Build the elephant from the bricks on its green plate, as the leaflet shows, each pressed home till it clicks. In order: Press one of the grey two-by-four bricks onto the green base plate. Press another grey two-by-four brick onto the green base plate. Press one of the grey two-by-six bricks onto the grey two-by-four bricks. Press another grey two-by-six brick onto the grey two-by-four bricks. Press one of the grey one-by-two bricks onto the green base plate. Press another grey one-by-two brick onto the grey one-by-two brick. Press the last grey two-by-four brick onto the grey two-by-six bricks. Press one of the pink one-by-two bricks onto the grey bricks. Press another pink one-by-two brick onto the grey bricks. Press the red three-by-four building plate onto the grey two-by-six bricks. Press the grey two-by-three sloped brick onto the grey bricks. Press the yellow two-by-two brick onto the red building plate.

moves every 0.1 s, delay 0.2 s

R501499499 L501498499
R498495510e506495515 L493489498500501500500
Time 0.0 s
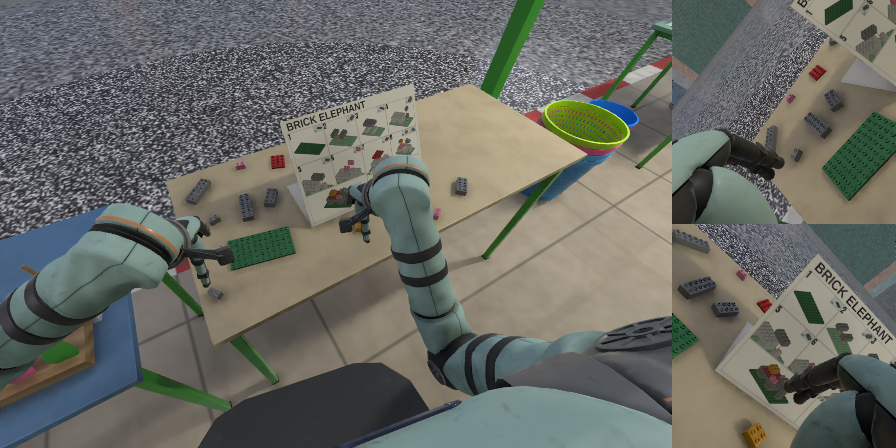C553 R513615344500600500472500596081t513490603i518589604m503590605e550622280 L446606318500600500529500404080t513510603i518411604m503410605e392592263

R495489528e515485538 L480475498500503500500
R497487546500502500500e522476552 L467465498500504500500
R501488557500504500500e517472551 L458459497500505500500
R511489560501506501500 L454456496500506500500e474476479
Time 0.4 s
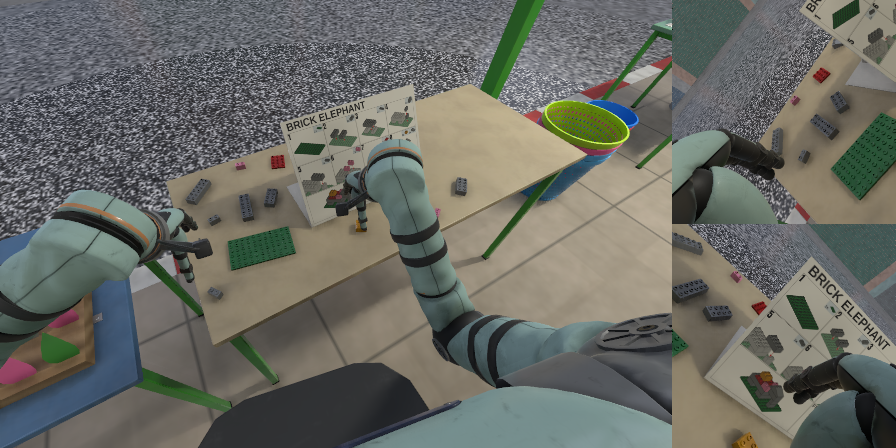C553 R512612353501600500472501596081t513490603i518589604m503590605e553620288 L440599317500600500526500403080t513510603i518411604m503410605e389589262

R523490557501507501500 L452456495500506500500e479479478
R538492548502507501500 L451457494500506501500e482481478
R551495536502506500500 L452458495500506501500e486482482
R560499520501501500500 L452459495500506501500e489483486
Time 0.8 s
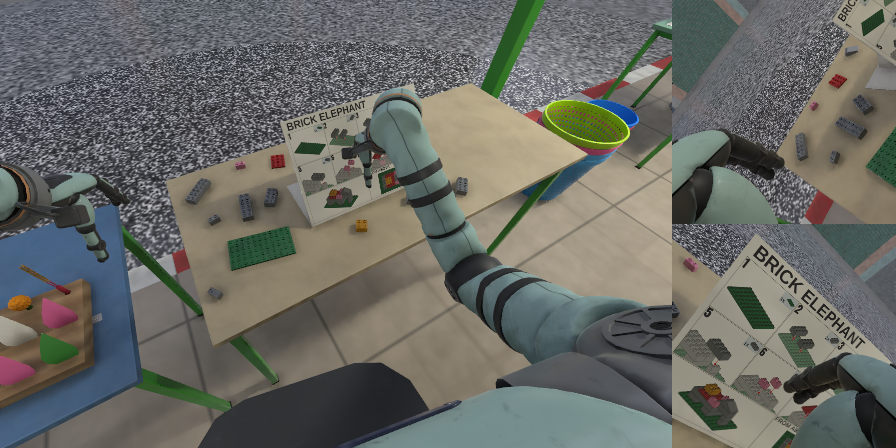C553 R519609378500600498481502598081t513490603i518589604m503590605e560607306 L419580316501600500517500401080t513510603i518411604m503410605e378578253

R563501504501496501500 L451459496500506501500e491483490
R555504493501493500500 L450460496500506501500e493483494
R541506488501491500500 L450462495500506501500e495483498
R524505490500493500500 L455470496500505501500e496484500
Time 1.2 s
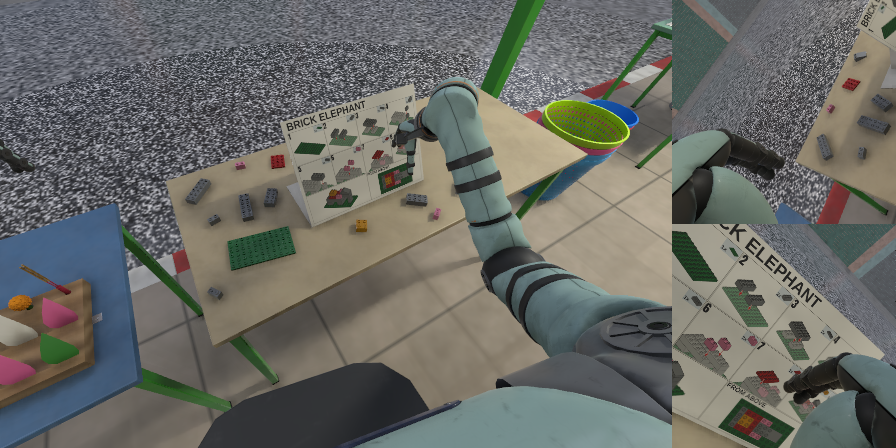C553 R544609385500600500480500598081t513490603i518589604m503590605e574604307 L397562314500600500507500400080t513510603i518411604m503410605e372571246

R509502495500497500500 L463479497500504501500e498488502
L475488498499502501500e500494504
Le500497502
L499499500500500501500
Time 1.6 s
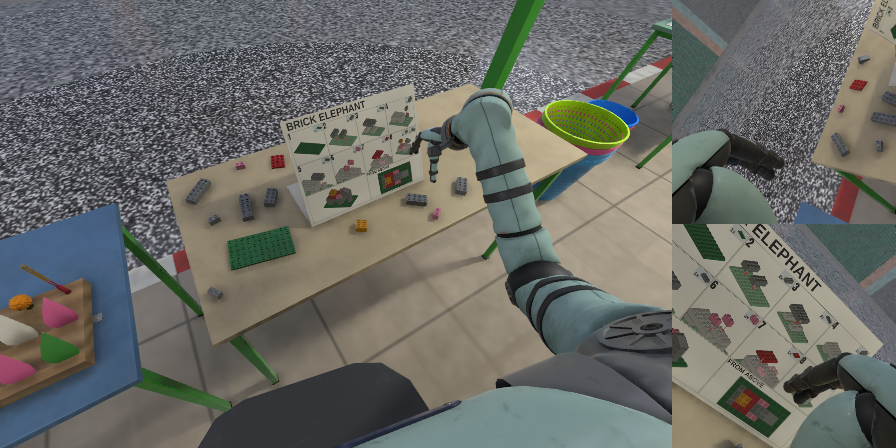C553 R553611382500600500472500596081t513490603i518589604m503590605e583605301 L378551313501600500499500400080t513510603i518411604m503410605e370563245

L502498499
hold
R501498499
hold
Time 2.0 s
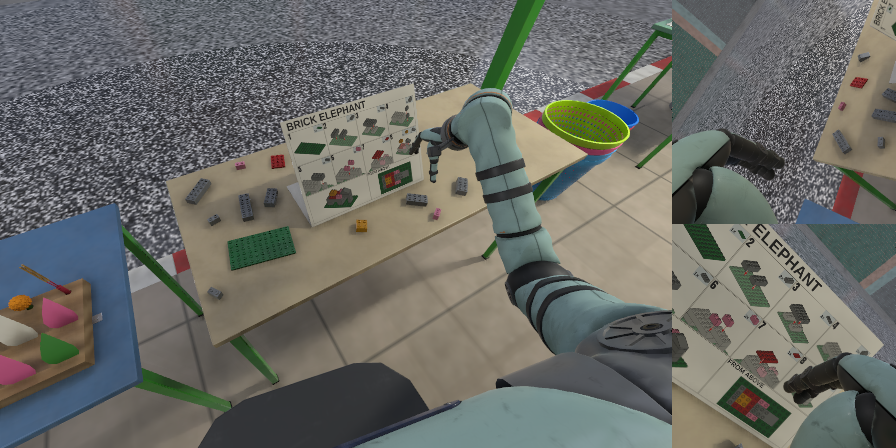C553 R553611382500600500472500596081t513490603i518589604m503590605e583605301 L378550313500600500498500400080t513510603i518411604m503410605e370563245

R501497499 L501498498
hold
hold
hold
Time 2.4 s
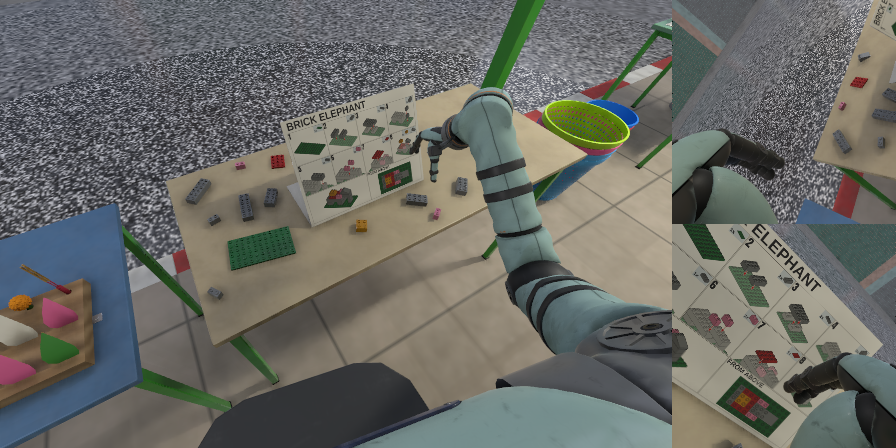C553 R553611382500600500472500596081t513490603i518589604m503590605e583605301 L378550313500600500499500400080t513510603i518411604m503410605e370563245

B503497498
B512491493
R502500501 B523483486
B532475480
B540468475
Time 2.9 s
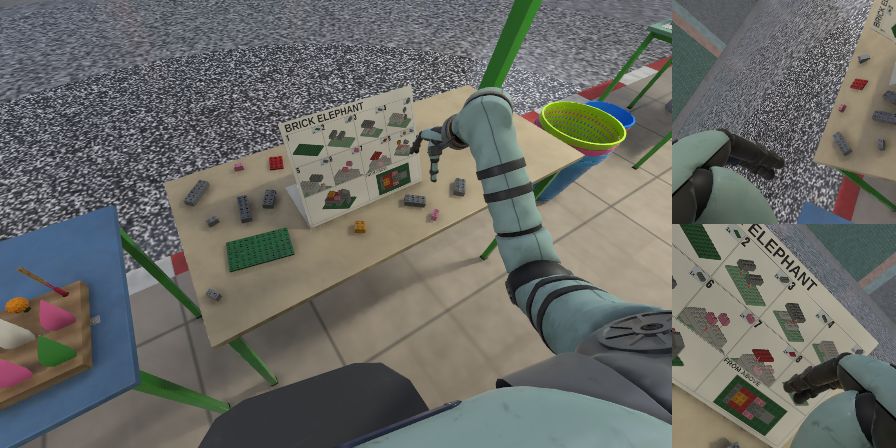C552 R553610383500600501472499596081t513490603i518589604m503590605e585605306 L378550314500600501499501400080t513510603i518411604m503410605e371563251

B545465472
B546464471
B544465472
B539468475
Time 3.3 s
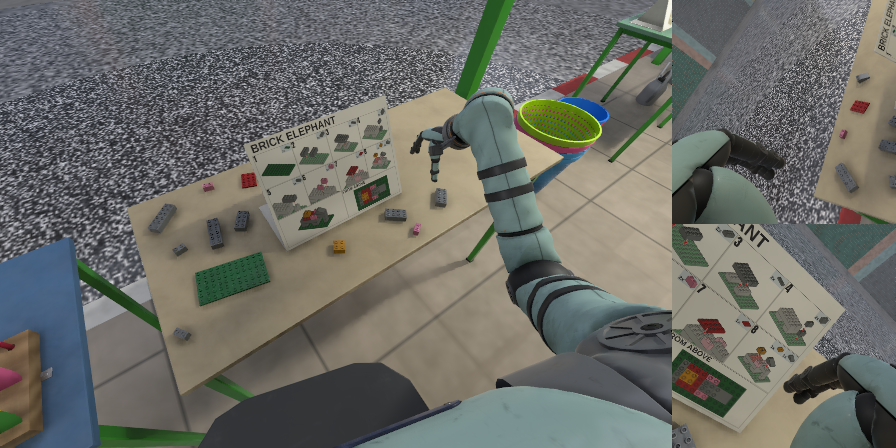C553 R554611382500600500472500596081t513490603i518589604m503590605e583605302 L378550314500600500499500400080t513510603i518411604m503410605e370563245

B531475480
B522483486
L498498494 B511491493
hold
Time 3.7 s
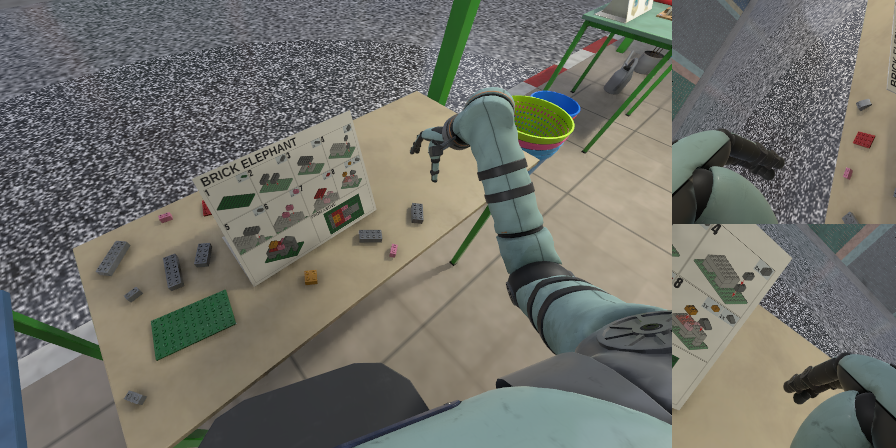C553 R553611381500600500472500596081t513490603i518589604m503590605e583605299 L378550312499600499499499400080t513510603i518411604m503410605e369563242

hold
hold
hold
hold
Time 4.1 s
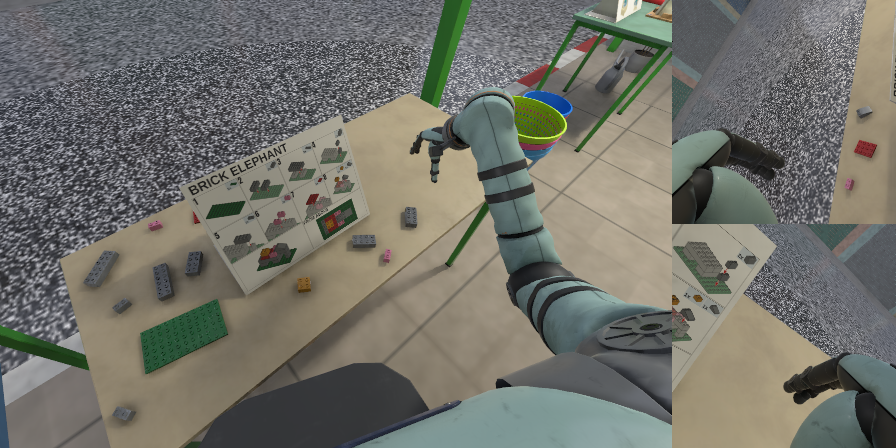C553 R553610381500600500472500596081t513490603i518589604m503590605e583605302 L378550312500600500499500400080t513510603i518411604m503410605e370563245

hold
hold
hold
hold
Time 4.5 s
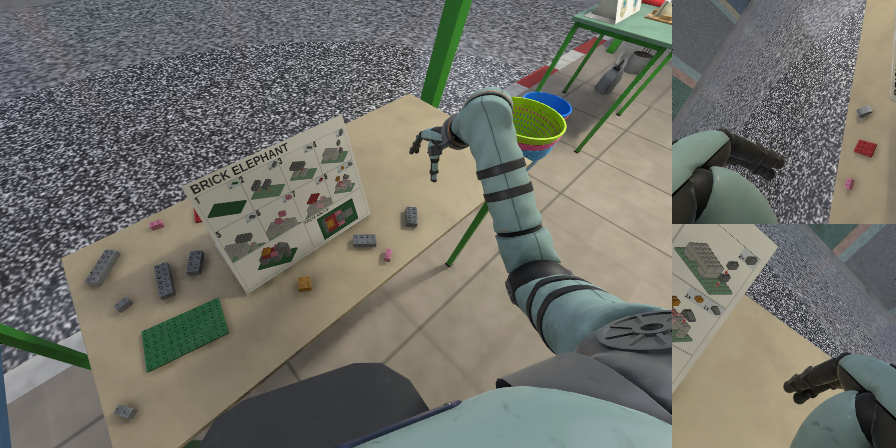C553 R553611382500600500472500596081t513490603i518589604m503590605e583605301 L378550313500600500499500400080t513510603i518411604m503410605e369563245

hold
R500503500e506500501 L501502500e495491488
R501511500e515502502 L501510501e488480470
R501518499e521506502 L500518500500500500500e489479464
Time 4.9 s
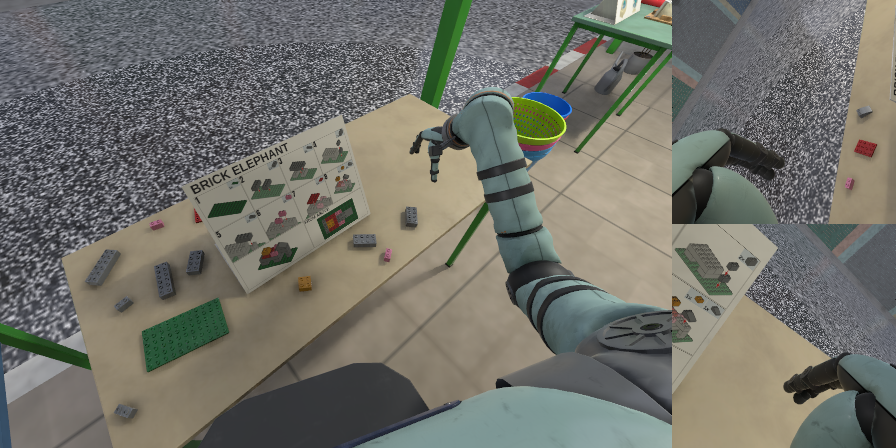C553 R553611382500600500472500596081t513490603i518589604m503590605e584605302 L378550313500600500498500400080t513510603i518411604m503410605e369561243

R501523499e522508502 L500523499e493483467
R501523500e520508503 L500523499e497489475
R501520499e518507504 L500520499e500494482
R501518499e518506504 L500518498e501497487
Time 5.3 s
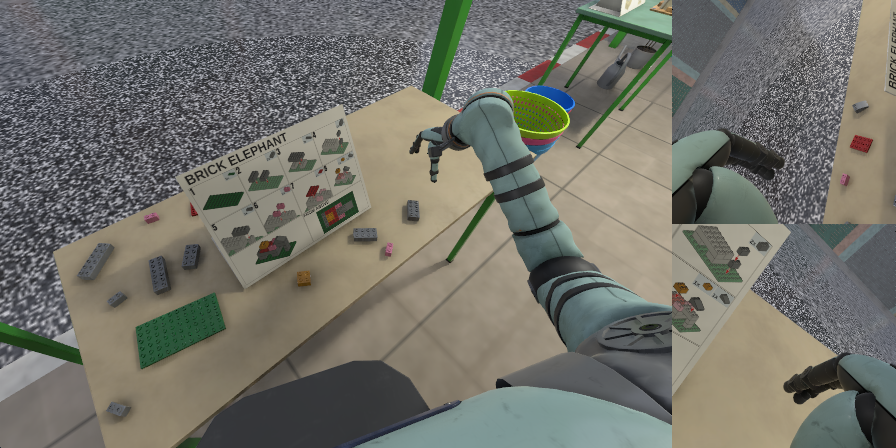C554 R554613380500600500472500596081t513490603i518589604m503590605e592601299 L378552312499600499499499400080t513510603i518411604m503410605e366548229

R501515499e519502506 L500515498e502498489
R500510499e520497508 L501510498e503499493
R500502499e517489506 L501502497e503496495
R501497499e509489503
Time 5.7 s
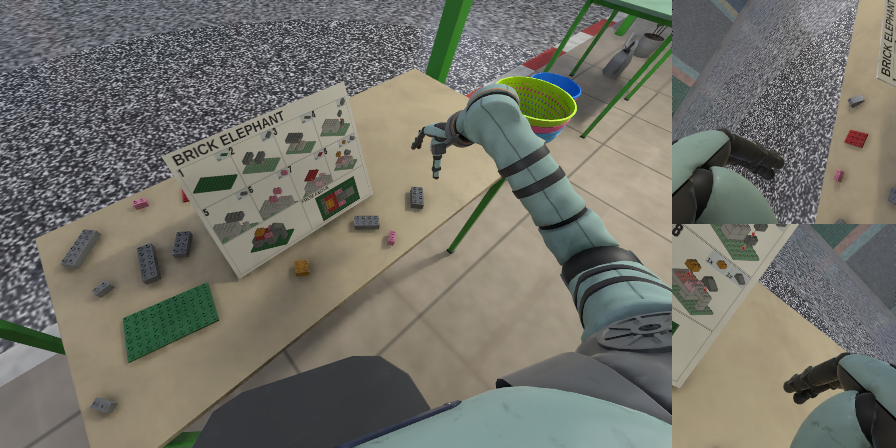C556 R555611375500600500472500596081t513490603i518589604m503590605e604591297 L380550307500600499498499400080t513510603i518411604m503410605e368535218

hold
hold
hold
R491501515504499499500t500502501i500498501m500497500 L500502499
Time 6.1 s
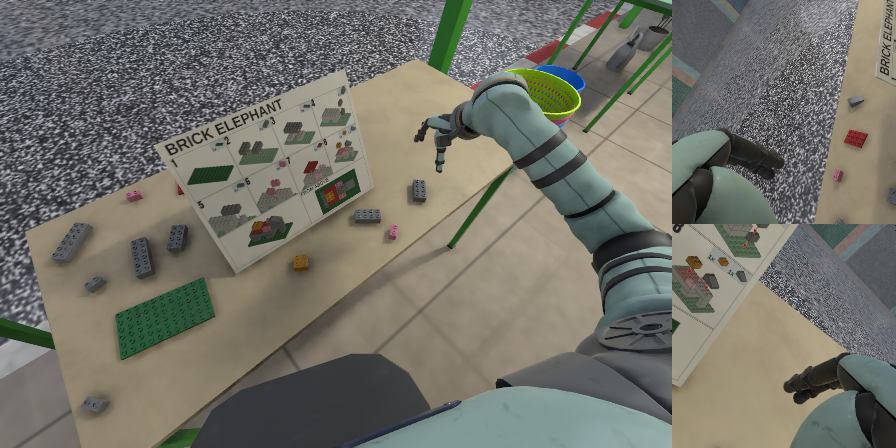C556 R556609374500600500472500596081t513490603i518589604m503590605e607586297 L380548306500600500498500400080t513510603i518411604m503410605e368531216

R483503529509496499500t500508501i500492501m500492500 L500503498
R483512529510484498500t500511501i500489501m500488500 L500502498
R488520522510472496500t500512500i500488500m500488500
R495523514509468495500t500512500i500489500m500488500
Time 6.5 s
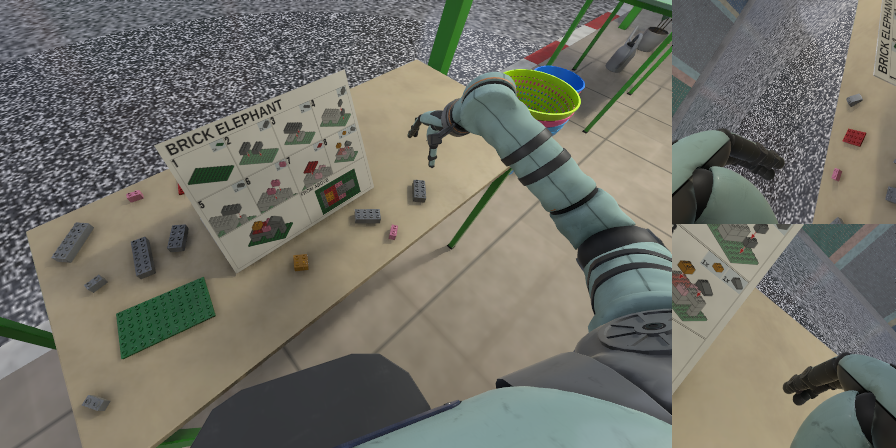C556 R552610381501600506470494595081t513492604i518586605m503587605e602588300 L380549306500600500498500400080t513510603i518411604m503410605e368531215

R501524507507467494500t500509501i500495501m500497500
R506525502506467493500t500503500i500499500m500499500
R510524497506467493500t500505500i500498500m500499500e496504499
R517524490506468492500t501518497i500489498m500493499
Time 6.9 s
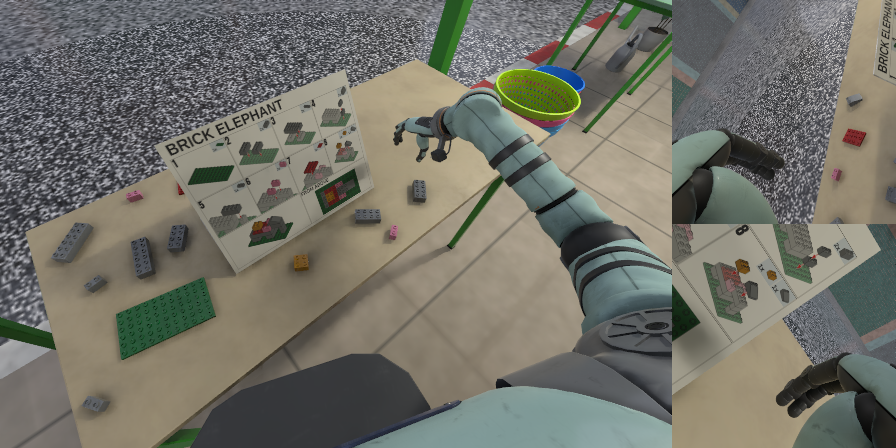C556 R549621389503598520425489566053t513507605i518573606m503574605e599590302 L380549306500600500498500400080t513510603i518411604m503410605e369531215

R522523484506470491500t500500499i500500499m500498500
R524520481505475492500t500496500i500501500m500498500
R523515482503482494500
R514508489502491496500
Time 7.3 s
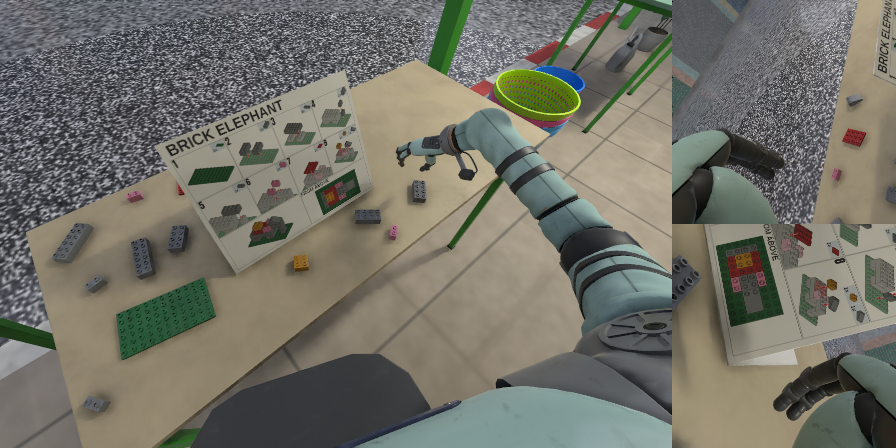C556 R556631385503596528404495529038t513517604i518566605m503570605e600591299 L380549306500600500498500400080t513510603i518411604m503410605e369531215

R505502496
hold
hold
hold
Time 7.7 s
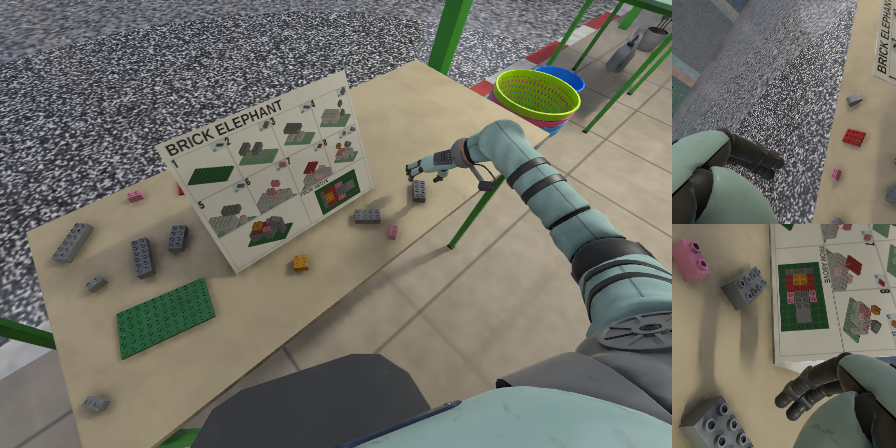C556 R562636381504594533401500512049t513508604i518571605m503570605e603592296 L380549306500600500498500400080t513510603i518411604m503410605e368531215

hold
R501513499
R502527500t500503500i500497500m500497500
R501526500t500509500i500492500m500492500
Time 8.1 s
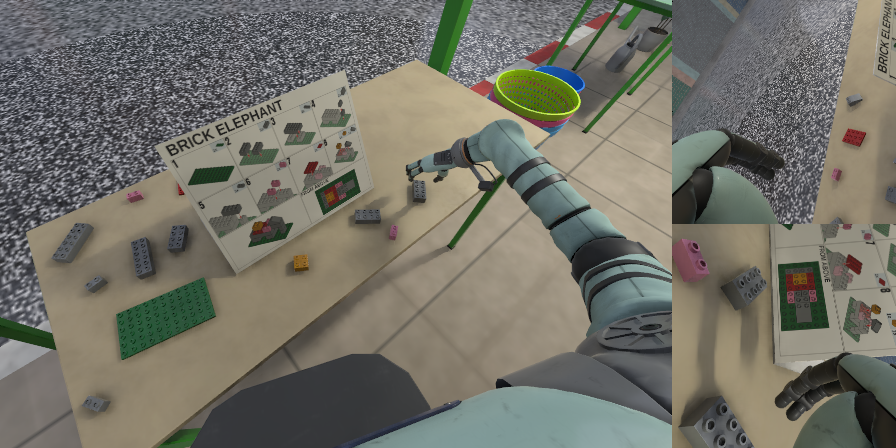C556 R562636381504595532401500513049t513508604i518571605m503570605e603592296 L380549306500600500498500400080t513510603i518411604m503410605e369531215

R500518500500500500500t500505500i500495500m500495500
R500509499t500504500i500495500m500495500
Rt500504500i500495500m500495500
Ri500495500
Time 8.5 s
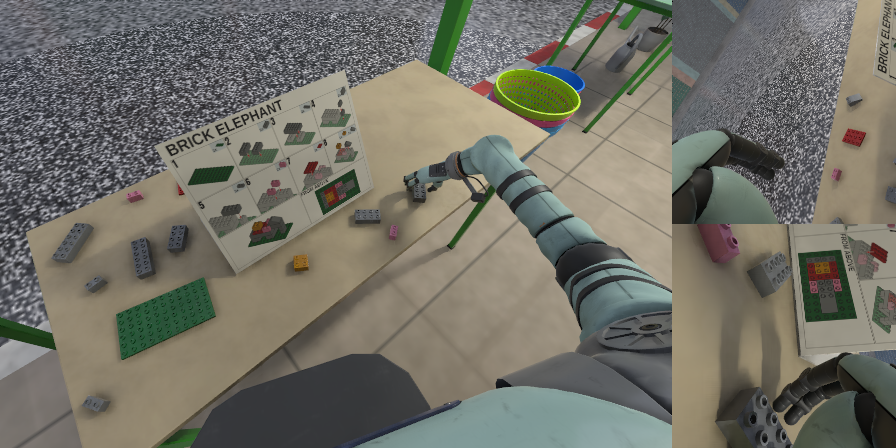C556 R562647381504595532401500512038t513514605i518565605m503564605e598596296 L380549306500600500498500400080t513510603i518411604m503410605e369531215

Rt500504500i500494500m500495500
Rt500504500i500494500m500495500
Rt500499500i500494500m500495500
Rt500506499i500496499m500499499
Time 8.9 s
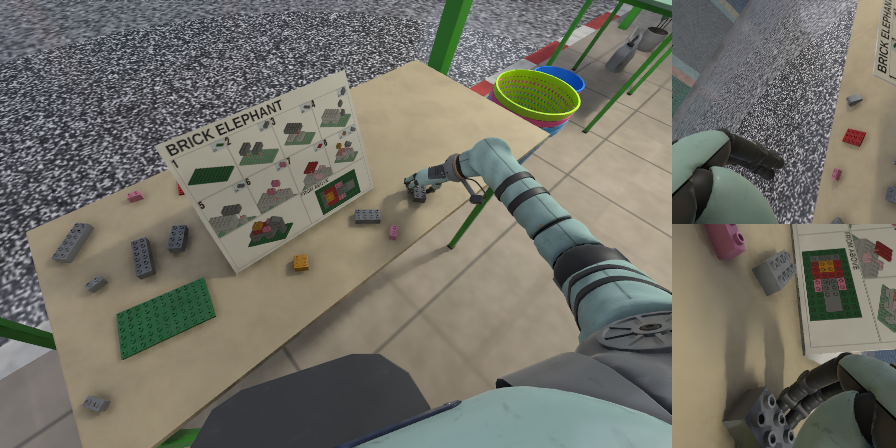C556 R562647381504595532401500512030t513517605i518559606m503559605e598596296 L380549306500600500498500400080t513510603i518411604m503410605e369531215

Rt501517496i500491497m500497498
Rt502528491i499486495m500495497
R500495499t503528490i499484494m500493497
R498479501500502501500t503528491i499482494m500491497
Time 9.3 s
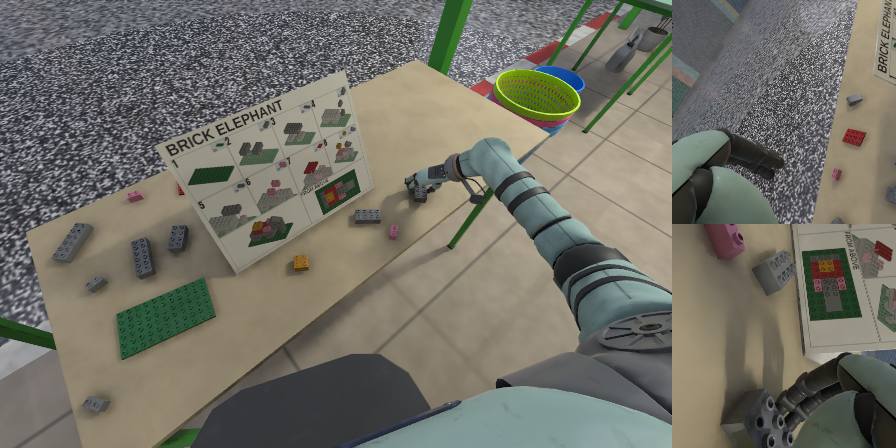C556 R562647381504595532401500512027t513518604i518557605m503558605e599596296 L380549306500600500498500400080t513510603i518411604m503410605e369531215

R494461503500504502500t503526491m500490497
R490448503500506503500
R487440502500507504500
R484438500500508505500
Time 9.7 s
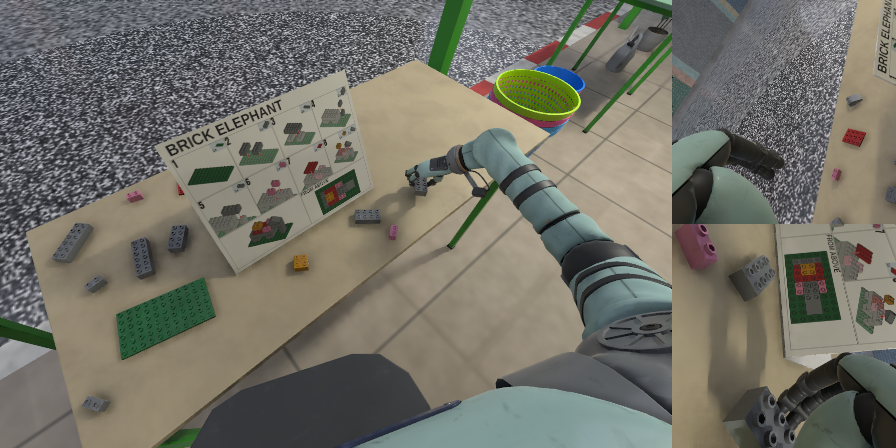C556 R560636382504595532401498517026t513519604i517557605m503558605e603591297 L380549306500600500498500400080t513510603i518411604m503410605e368531215

R481439499500509505500
R478440496500509505500
R476441494499509505500e502479512
R473443491499510505500e498480514
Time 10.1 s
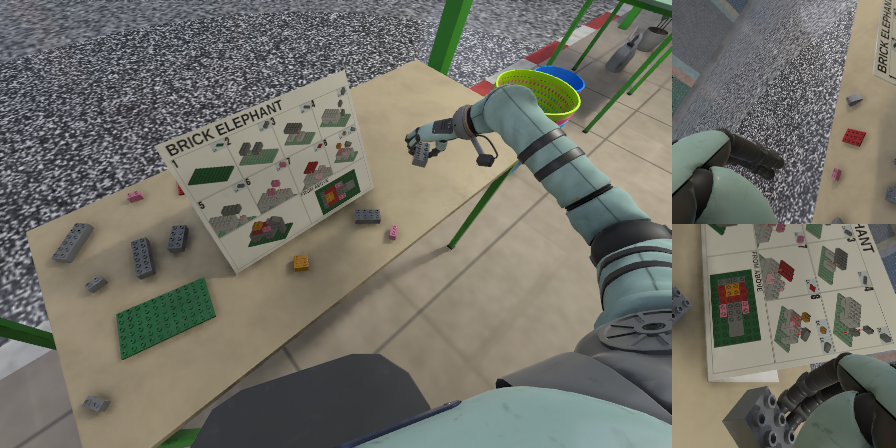C556 R554612383502595532404493528026t513519604i517558605m503558605e606583300 L380549306500600500498500400080t513510603i518411604m503410605e368531215

R469445488500511506500
R465448485500510506500
R463453482499510505500
R459458478499510506500
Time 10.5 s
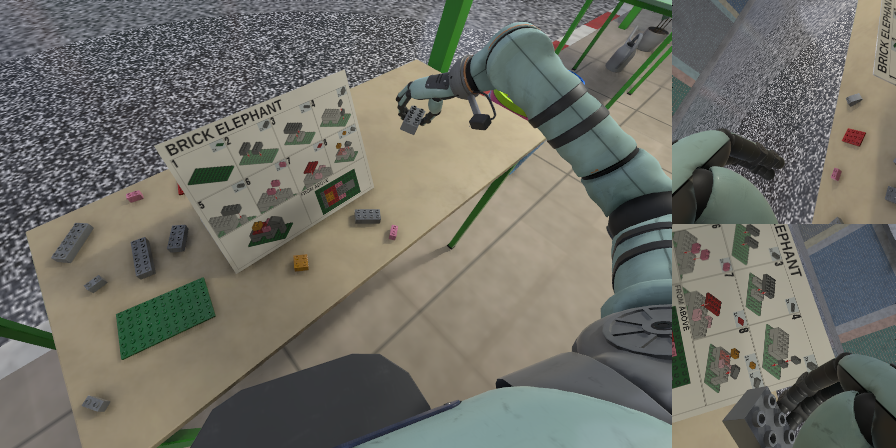C556 R539584378500595532412485544026t513519604i517557605m503558605e606571307 L380549306500600500498500400080t513510603i518411604m503410605e369531215

R455464475499510506500e480484521
R452471472499509506500e473487523
R450477469499508505500e468488524
R449485467499507505500
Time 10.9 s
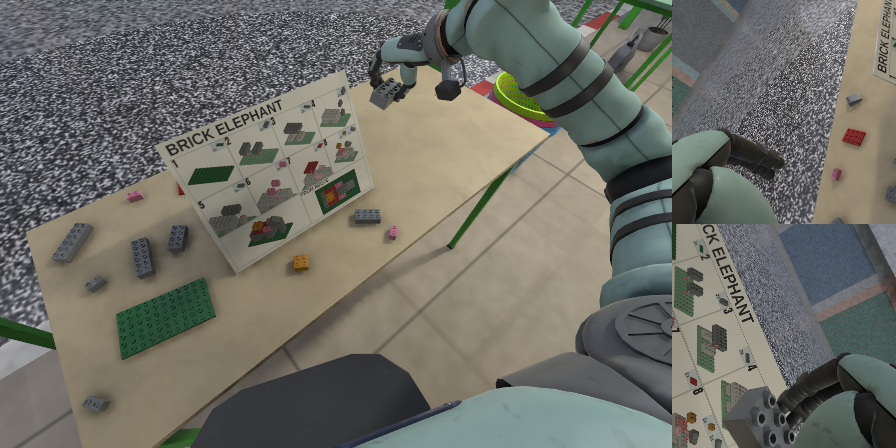C556 R520568369498595531421480558026t513519604i517557605m503558605e598562316 L380549306500600500498500400080t513510603i518411604m503410605e369531215

R448491466499505504500
R449498464499503504500
R450504463e453499516
R451509464500499502500e451504512
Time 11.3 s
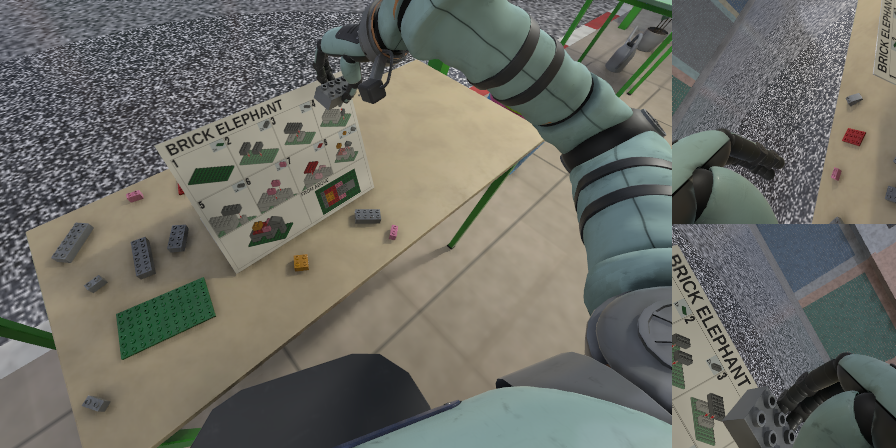C556 R497562355495595530428476565026t513519604i517557605m503558605e581557326 L380549306500600500498500400080t513510603i518411604m503410605e369531215

R451514464500497502500e452507508
R453519464500495501500t501526491m501491497e453511503
R455523465500493500500
R457527466500491499500
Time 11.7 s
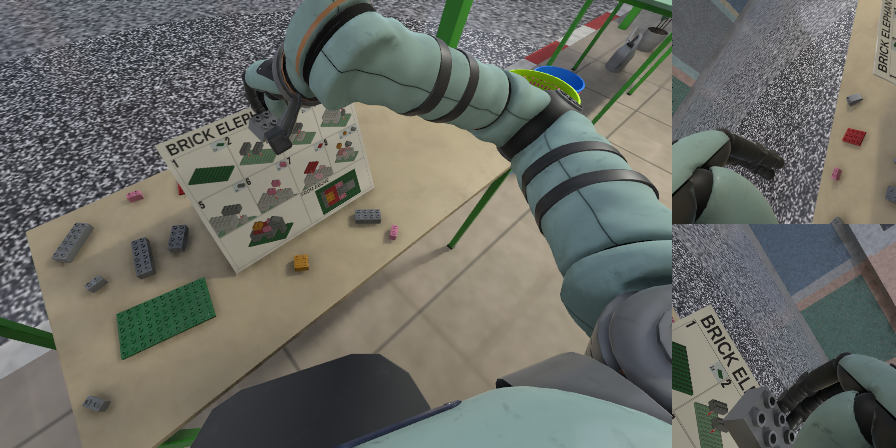C556 R475568339493595530427474564026t513519604i517557605m503558605e560559330 L380549306500600500498500400080t513510603i518411604m503410605e369531215

R459531466500489499500
R461534468501486498500
R463537469501484497500
R465541471501482497500
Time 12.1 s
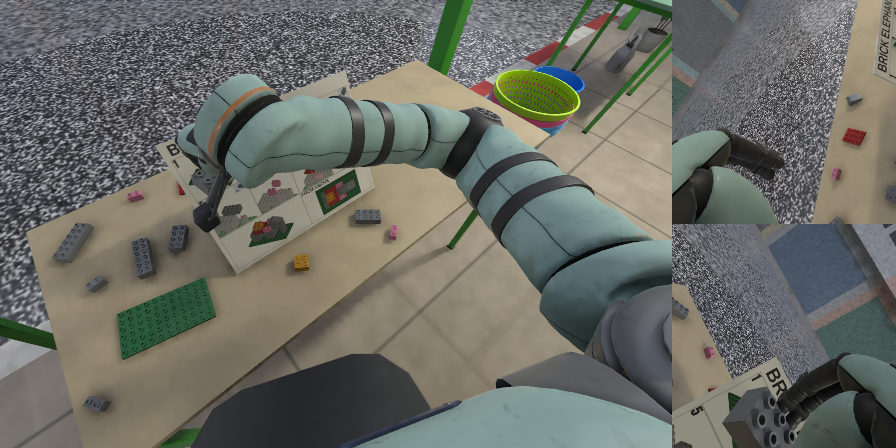C556 R455581325491595530418476552026t512519604i517557605m503558605e542568327 L380550306500600500498500400080t513510603i518411604m503410605e369531215

R467544472502480497500
R469546474502478496500
R471548476503476495500
R474551477503473494500
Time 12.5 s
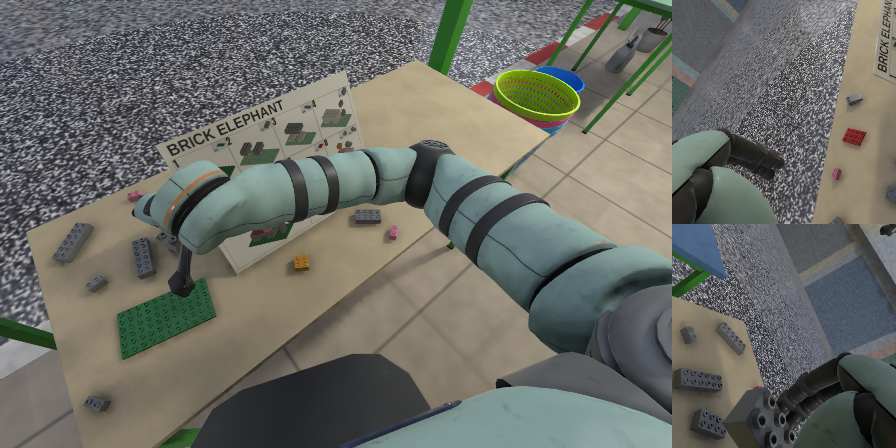C556 R438600312489595529406481527026t512519604i517557605m503558605e532576322 L380550306500600500498500400080t513510603i518411604m503410605e369531215

R477552479503471494500
R480553482503470494500
R483551485503471494500
R487544489503475494500
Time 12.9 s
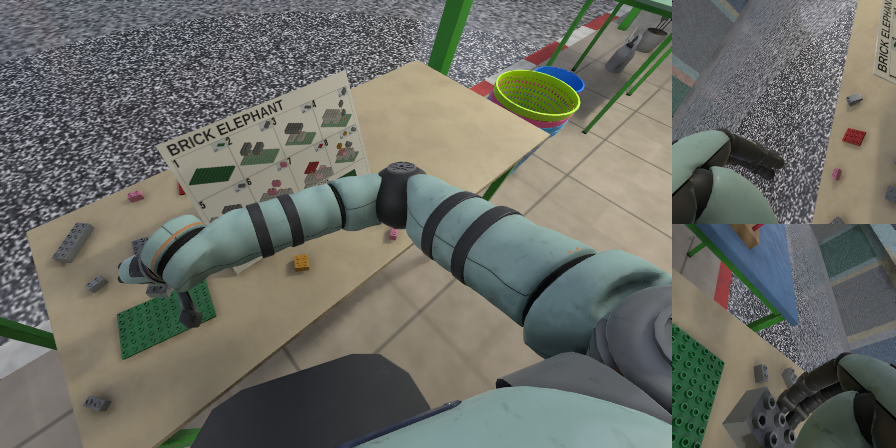C556 R426624302487595529401491486026t512519604i517557605m503558605e523579316 L380550306500600500498500400080t513510603i518411604m503410605e369531215

R491533493502481496500t504526491
R496517497501490499500
hold
hold
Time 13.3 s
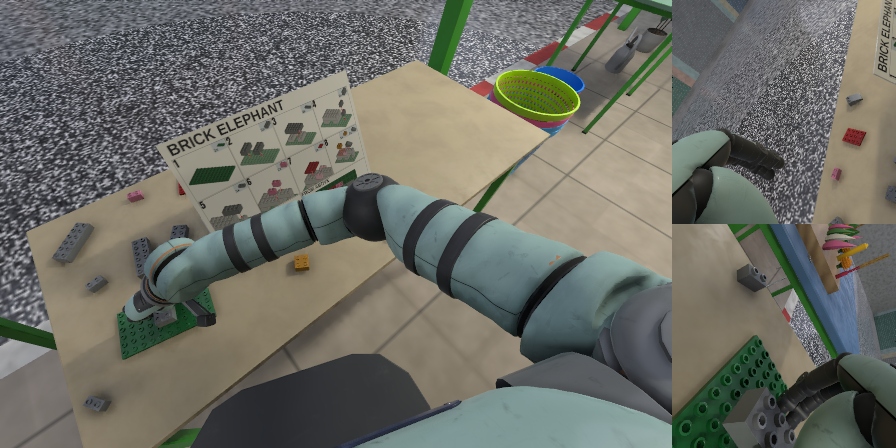C556 R421642298485595529411500454026t512519604i517557605m503558605e516578312 L380550306500600500498500400080t513510603i518411604m503410605e369531215

hold
hold
L501499499
R501500500
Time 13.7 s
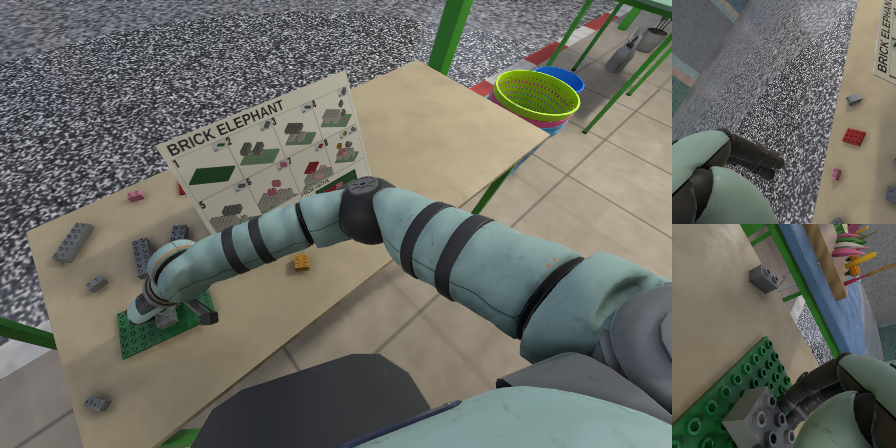C556 R421642298485595529411500454026t513519604i517557605m503558605e516579312 L380550306500600500498500400080t513510603i518411604m503410605e369531215

R501503501
R502505501499499500500
R502505500
R501502500500500500500
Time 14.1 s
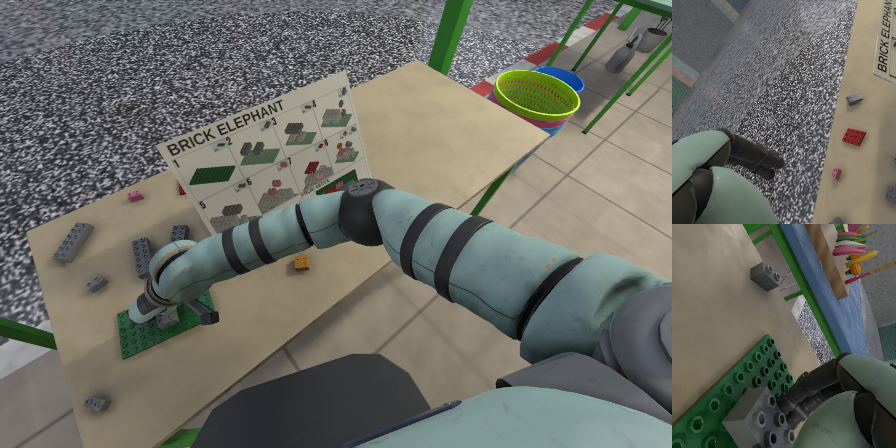C556 R421643298485595528412500453026t513519604i517557605m503558605e516579311 L380550306500600500498500400080t513510603i518411604m503410605e369531215

R500500500
R500499499
R502499498
hold
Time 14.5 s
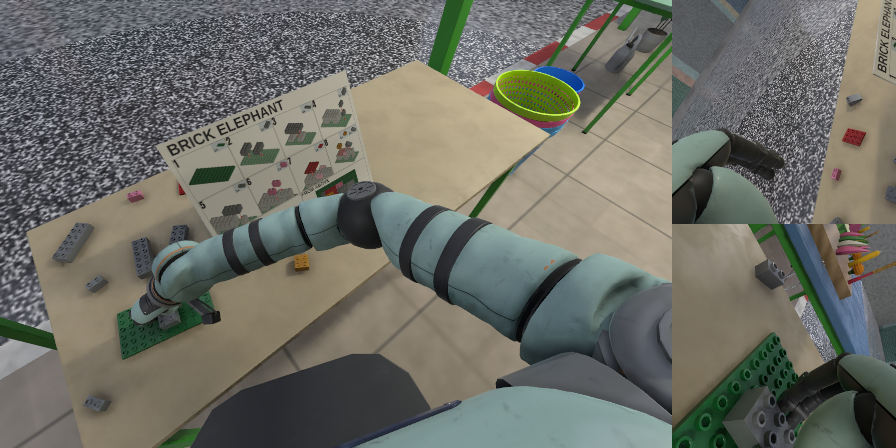C556 R420645299485595528412500453026t513519604i517557605m503558605e515580311 L380550306500600500498500400080t513510603i518411604m503410605e369531215

R503499501
hold
R501500500
R500502499
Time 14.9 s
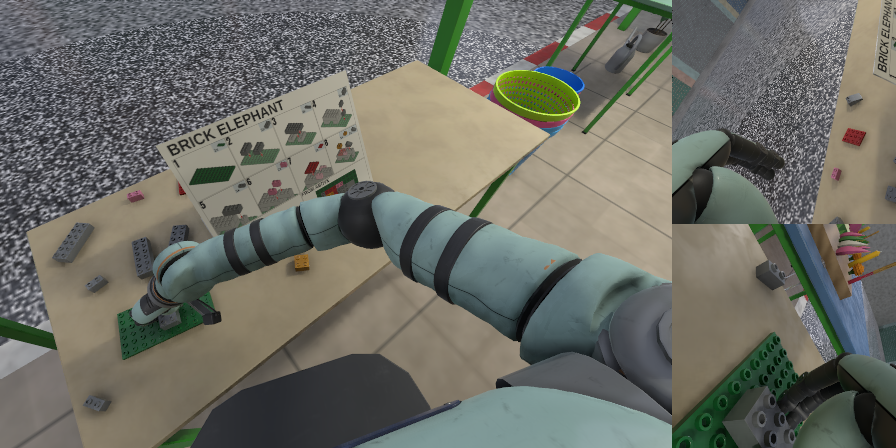C556 R421645299485595528412500453026t513519604i517557605m503558605e516580311 L380550306500600500498500400080t513510603i518411604m503410605e369531215

R501506499
R501509499
R501511499
R501510500
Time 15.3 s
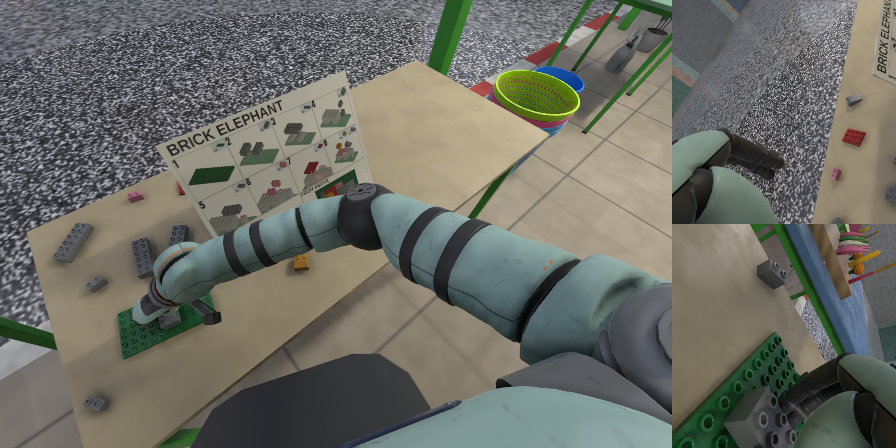C556 R420646299484595528412499453026t512519604i517557605m503557605e515581311 L380550306500600500498500400080t513510603i518411604m503410605e369531215

R501510500
R501508500
R501505500
R501504500
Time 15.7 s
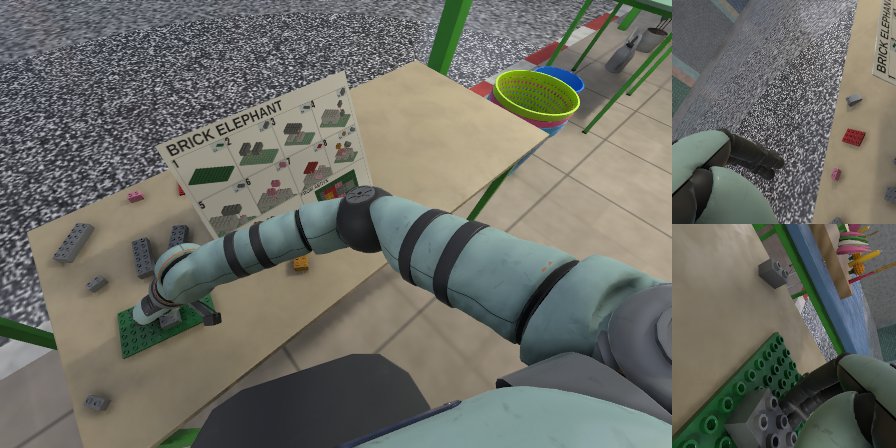C556 R420646299484595528412499453025t512518604i517555604m503556604e514581311 L380550306500600500498500400080t513510603i518411604m503410605e368532216

hold
hold
R501501500t502522494i500488496m500494498
R501499500t501507499i500496499m500498500e498496501
R501499500t500499500i500500499m500501500
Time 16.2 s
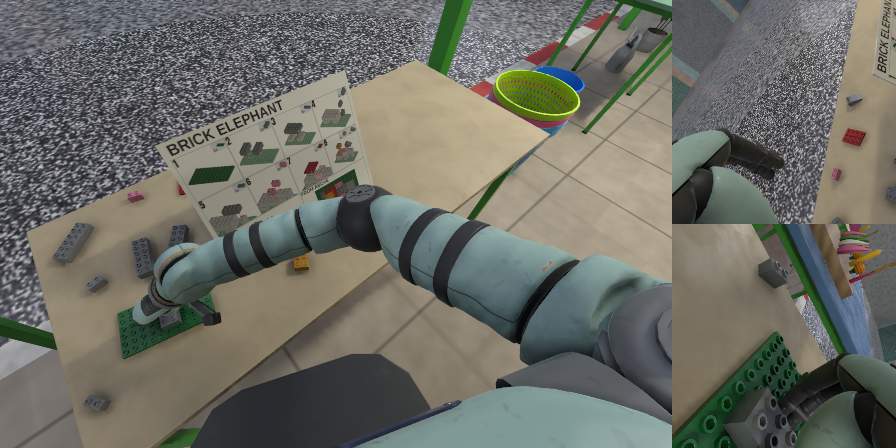C556 R420646299485595528412499453026t512518604i517556605m503557604e515581310 L380550306500600500498500400080t513510603i518411604m503410605e369531215

Rt500499500i500501500m500501500
R502499499t500498500i500502500m500502500
R502496499t500498500i500502501m500502500
R502485499t500495500i500507501m500506500
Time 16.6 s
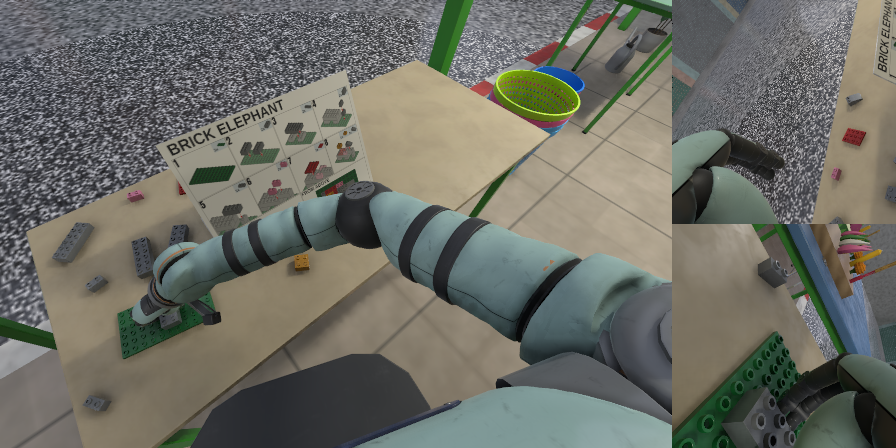C556 R420646299485595528412500453029t512516604i517557604m503558605e515579311 L380550306500600500498500400080t513510603i518411604m503410605e369531215

R504473501t500495500i500509500m500508500
R520467507498503500500t500497500
R537464514496507500500
R547465518495508500500i501502500
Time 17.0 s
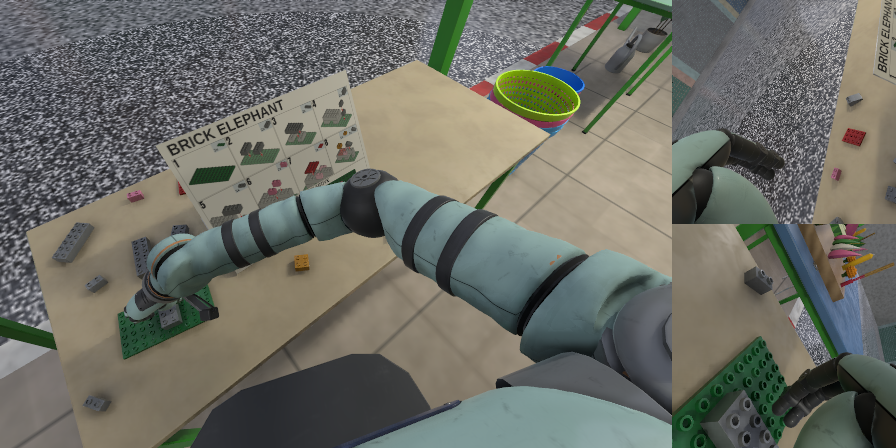C556 R422638299485595528411499454041t512511604i517565605m503565605e516576313 L380550306500600500498500400080t513510603i518411604m503410605e369531215

R550467519495508500500
R550468519495509500500
R549469519495509499500
R549469519495509499500
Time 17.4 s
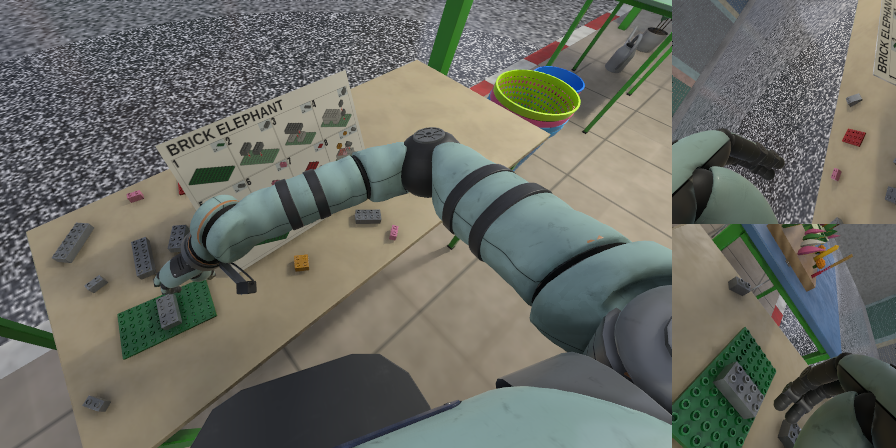C556 R442623307487596523406496465044t512511604i518567605m503567605e535569325 L380550306500600500498500400080t513510603i518411604m503410605e369531215

R550470520495509499500
R551470520495509499500
R551470520495509499500
R551470520495509498500
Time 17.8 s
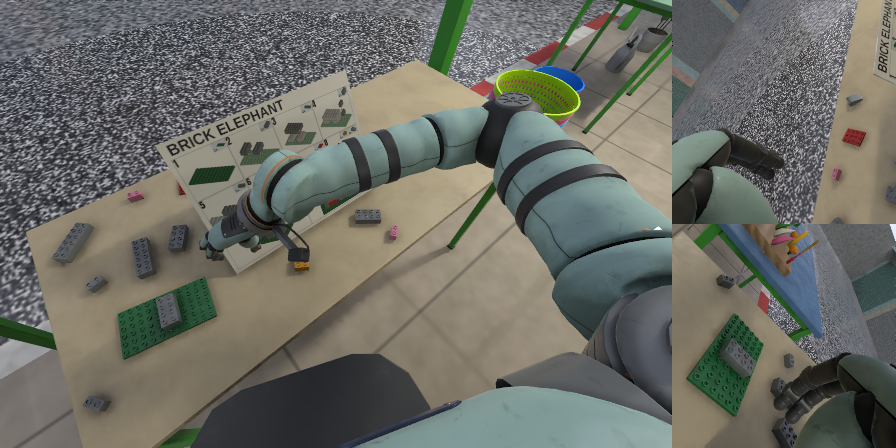C556 R466609316490598517402494481044t512511604i518567605m503567605e564557330 L380550306500600500498500400080t513510603i518411604m503410605e369531215

R551471520496509498500
R551471520496509499500
R551471520495509499500
R551471520495509498500
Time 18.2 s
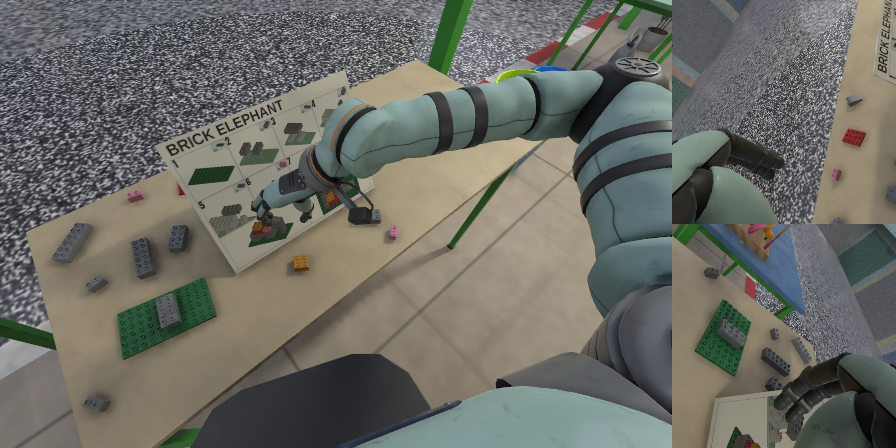C556 R488596325493599513400494495044t512511604i518567605m503567605e587544324 L380550306500600500498500400080t513510603i518411604m503410605e369531215

R552472520495509498500
R552472521496509498500
R551473521496510498500
R551474521496510498500
